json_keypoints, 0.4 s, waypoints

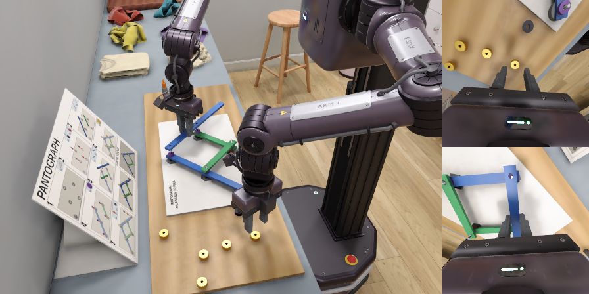R 505 5 866, 0 0 -100, 72 -70 0, 18. L 381 386 852, 0 0 -100, -89 -46 0, 37. Base. Camera 540 924 1541, -12 -77 -63, -98 18 -3
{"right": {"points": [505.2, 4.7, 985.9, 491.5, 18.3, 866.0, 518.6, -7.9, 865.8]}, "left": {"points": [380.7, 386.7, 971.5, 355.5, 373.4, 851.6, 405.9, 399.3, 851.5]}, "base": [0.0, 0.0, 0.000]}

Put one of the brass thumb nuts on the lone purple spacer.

{"right": {"points": [505.7, 3.9, 985.8, 498.3, 11.3, 865.9, 512.6, -2.6, 865.8]}, "left": {"points": [380.7, 388.6, 964.7, 355.5, 375.7, 844.7, 406.0, 401.4, 844.7]}, "base": [-0.5, -0.5, -0.001]}
